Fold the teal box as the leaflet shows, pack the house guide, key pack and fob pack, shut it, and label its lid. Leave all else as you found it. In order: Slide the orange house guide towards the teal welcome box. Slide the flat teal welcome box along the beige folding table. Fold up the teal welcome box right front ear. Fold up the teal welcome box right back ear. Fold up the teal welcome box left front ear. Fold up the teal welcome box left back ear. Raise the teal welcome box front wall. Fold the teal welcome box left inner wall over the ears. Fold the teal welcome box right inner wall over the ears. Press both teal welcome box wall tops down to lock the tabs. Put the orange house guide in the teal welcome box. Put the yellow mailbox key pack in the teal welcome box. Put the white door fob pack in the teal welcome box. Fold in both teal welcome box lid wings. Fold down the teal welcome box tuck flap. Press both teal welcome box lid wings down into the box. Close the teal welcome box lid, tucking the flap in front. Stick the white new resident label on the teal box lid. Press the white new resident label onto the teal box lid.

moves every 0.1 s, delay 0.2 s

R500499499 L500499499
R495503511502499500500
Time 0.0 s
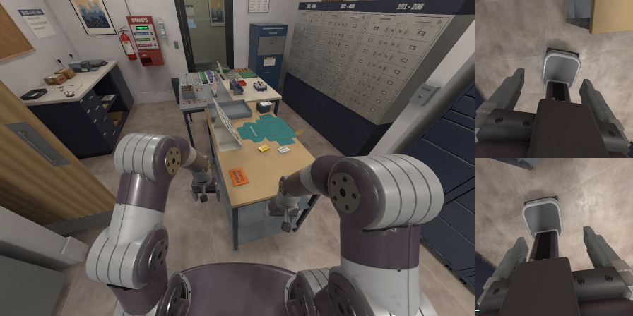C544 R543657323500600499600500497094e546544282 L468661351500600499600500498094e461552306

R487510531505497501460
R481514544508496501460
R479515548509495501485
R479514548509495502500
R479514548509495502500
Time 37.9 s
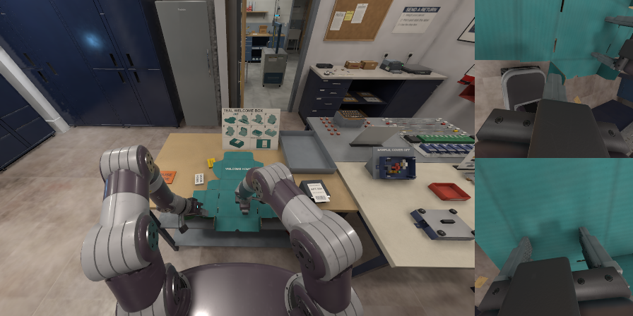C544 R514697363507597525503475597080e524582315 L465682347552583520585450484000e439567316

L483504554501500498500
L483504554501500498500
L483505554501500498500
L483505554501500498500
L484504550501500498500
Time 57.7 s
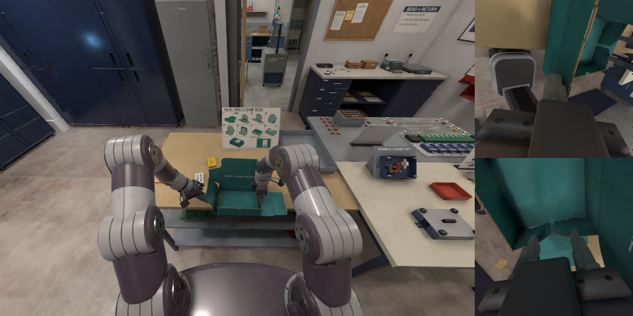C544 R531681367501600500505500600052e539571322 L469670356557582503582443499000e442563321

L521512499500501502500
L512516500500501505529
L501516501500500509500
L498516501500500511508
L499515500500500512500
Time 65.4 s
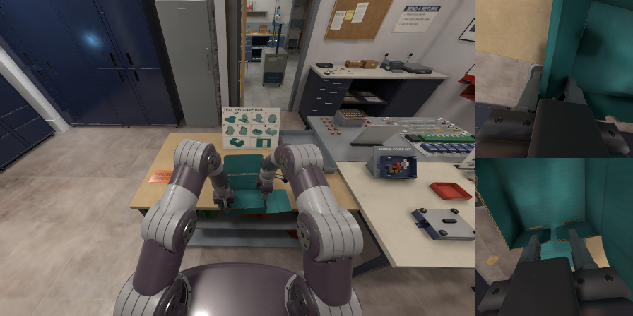C544 R537681370500600501497499600048e542572323 L487691357502600504600498504042e476571326

R500510496 L495499500500500500490
L495498500500500500500
L496499500500500500491
L496499499
hold
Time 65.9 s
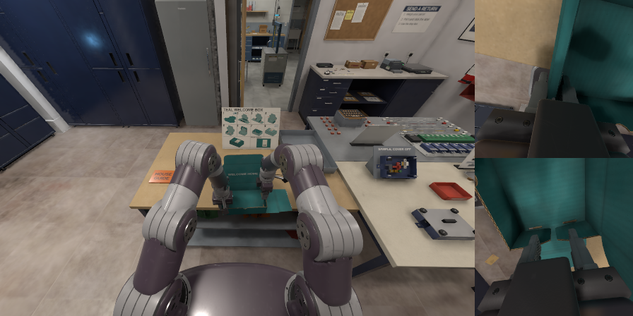C544 R537681370501600501497499600048e541572323 L484693357500600504600500503023e475572328

hold
hold
hold
L499500500500500500485
hold
hold
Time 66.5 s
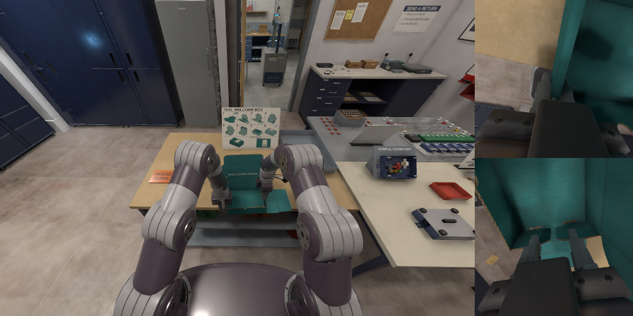C544 R537681370500600501497499600048e541572323 L483693357500600504600500503015e474572328

L499499499
hold
L499499499500500500500
hold
hold
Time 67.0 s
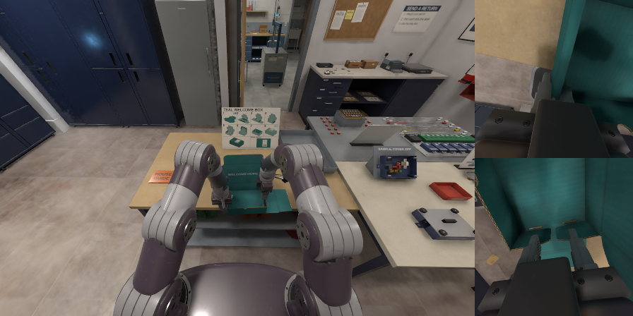C544 R537681370500600501497499600048e541572323 L483693357500600504600500503013e474572328

R501494492
R503480487498503502500 L497499499
R511480480495518507500 L486499497500501500500
R521490472490534512500 L475499493500503500500
R527498469488542514500 L469499493500504500500
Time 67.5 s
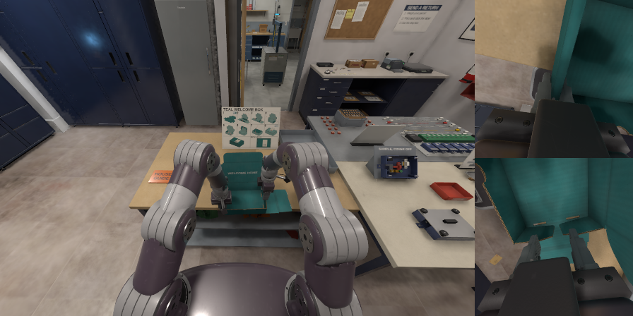C544 R538676366498600499501501600050e542569319 L482693356500600504600500503013e474572326

R528502471488543515500 L470499496500504500500
R529512478488543515500 L481500498
R531523486487543515460 L493500498
R532529490487543515460
R533529491488543514460
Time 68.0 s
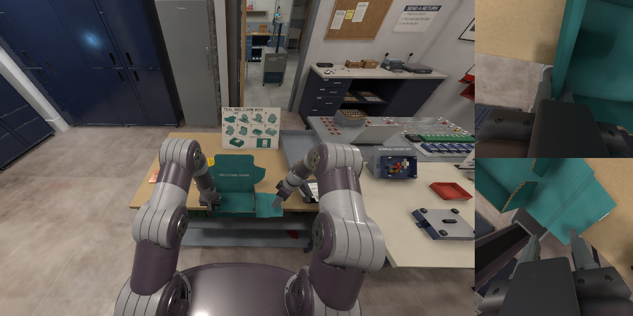C544 R552679353467594492566529569050e559567317 L470693355500600504600500497013e465570328

R533528491489543513489
R530526491489540513500 L499499499
R518517494493526508500
hold
hold
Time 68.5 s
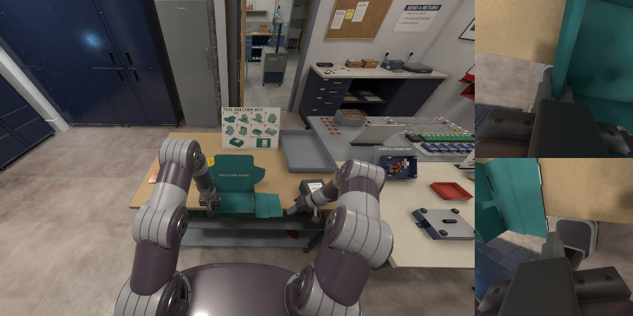C544 R568693348443582507582557500000e582583318 L469693354500600504600500497013e465570328

hold
R499499499
hold
L500499498
L499499498
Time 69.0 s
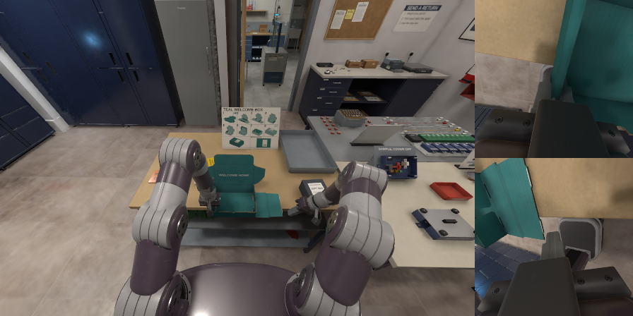C544 R568694348443582509582557497000e585585317 L469693354500600504600500497013e465570328

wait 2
L499499499
hold
R493508500
R481525501
R476528502
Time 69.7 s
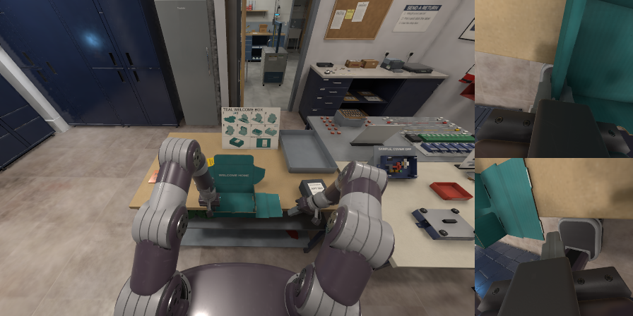C544 R568694348443582509582557498000e584585317 L469693354500600504600500497013e465570328

R480515502
R487498501
R493484500
R495472500
R491462501501500500500
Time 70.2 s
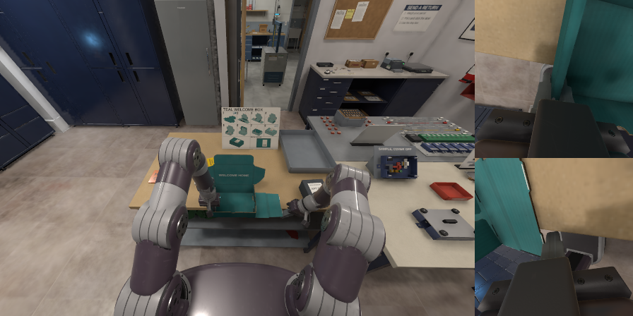C544 R559702349443582508582557497000e580591321 L469693354500600504600500497013e465570327

R483456506502501501500
R475455513504503501500 L500499499500501500500
R469457521506504500500
R464462527508505500500
R461471528508506501500
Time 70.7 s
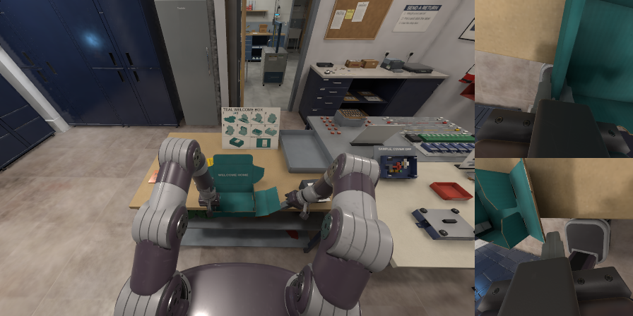C544 R553683353443581513582557497000e573575316 L469693354500600503600500499013e465570328

R459480527508505501500
R461488521507504501500
R465494510
R470499501
R474503499
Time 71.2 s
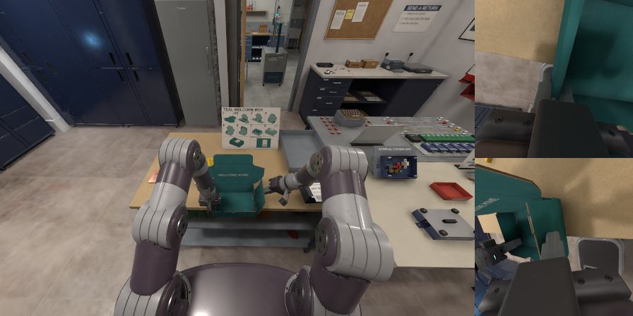C544 R534670367446579528582557498000e558566313 L469693354500600503600500498013e465570328

R482506499500500499520
R493510499500500496500
R499513499499499493529
R501515499497498491500
R500514499496498489508
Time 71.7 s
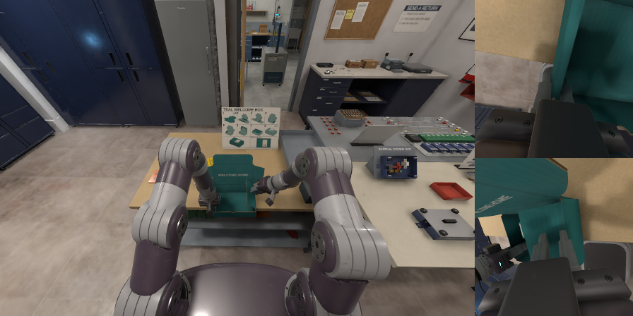C544 R523673368448580529584555497020e551567314 L469693354500600503600500498013e465570328

R501514499496498488500
R499514499496498486500
R494515499496499483500
R493518499496499481500
R495522499496499482500
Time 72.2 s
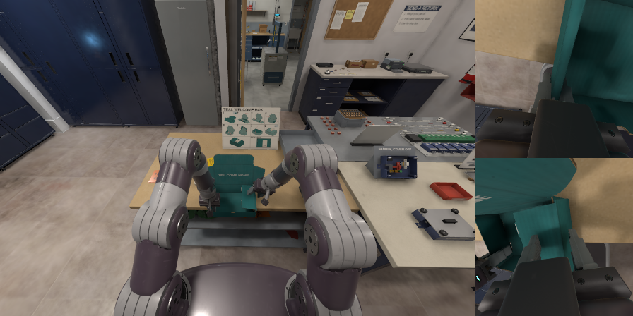C544 R523679368462590522592540497048e546568319 L469693354500600503600500497013e465570328

R498526499496499483497
R500527499496500483500
R502519500497500486497 L500499499
R504507501
R505501501500500498490
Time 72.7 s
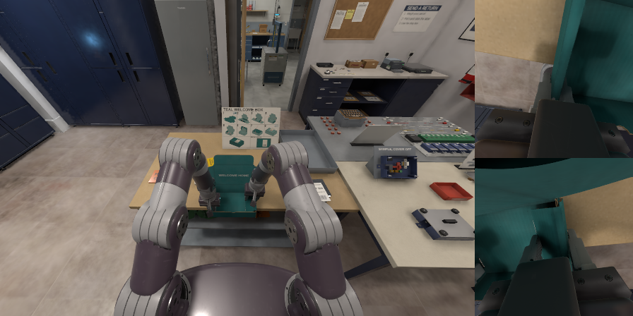C544 R521691368494599512600507497045e532574326 L469693354500600503600500497013e465570328

R507498500
R506497499500500500490
R506497499500501500490
R504498499500500500490
R503499500500500499490
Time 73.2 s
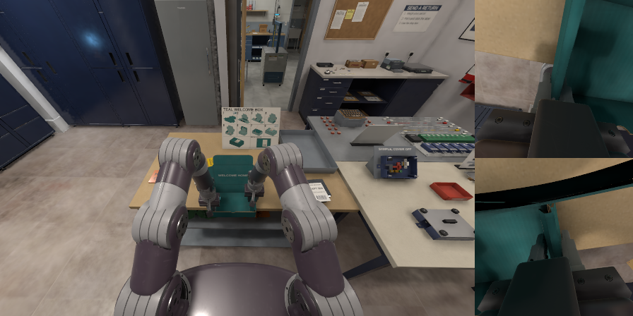C544 R523693368500599511600500497025e532575327 L469693354500600503600500498013e465570328

R502500499500500499491
R501500499500500499491
R501499499500500499492 L499499499501501500510
R501499500500500499492 L498499499501500500508
R505498504500500499493 L501498511
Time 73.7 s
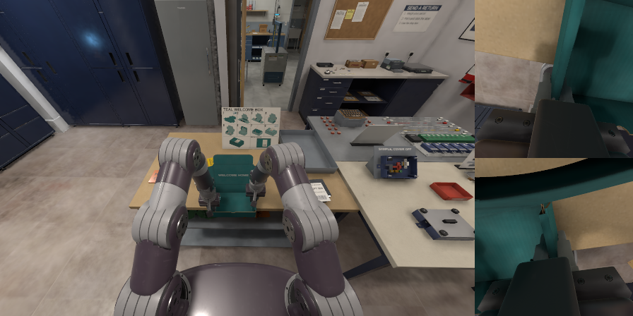C544 R525693368499599511600501497015e533575327 L469693354500600503600500497013e465570328

R510497513500500499493 L507497533503501500500
R515496520500500499493 L514496552504501500500
R518496525500500500493 L518496559504500500500
R521496529500499500500 L521496557504500500500
R523497532 L523497550
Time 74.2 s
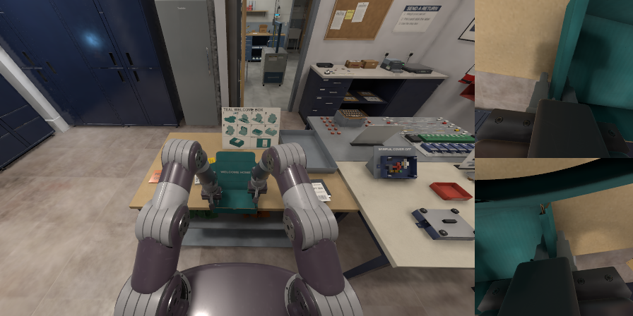C544 R528692373500599511600500496013e535577329 L472692367500600506600500497021e466574330

R524498533 L524498543503500500479
R524499535 L524499538
R524499532 L521499533
R523499526 L515499527
R518499517 L507499518
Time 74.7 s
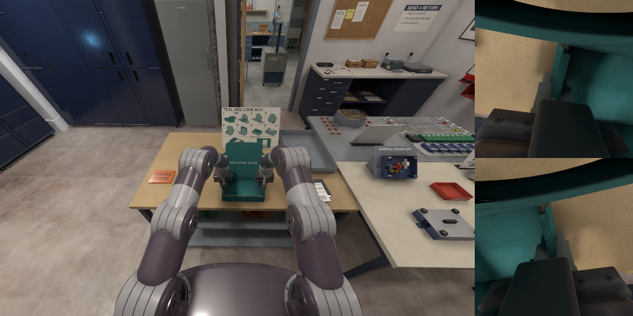C544 R540691390500599510600500497013e543585334 L484692392500600510600500497013e472588336

L500499507
hold
R504498498
hold
hold
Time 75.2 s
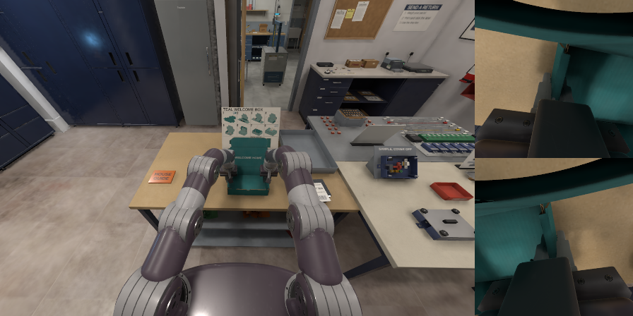C544 R546691398500599511600500496013e546591336 L490692400500599511600500497013e474596337

R503503499500500500500 L495503501
R502505500500500500510 L496505503500500500510
R502503499502500499507 L495503502502500501507
R502500499505500498500 L496500500505500501500
R502497498511499497500 L497497498512500502500
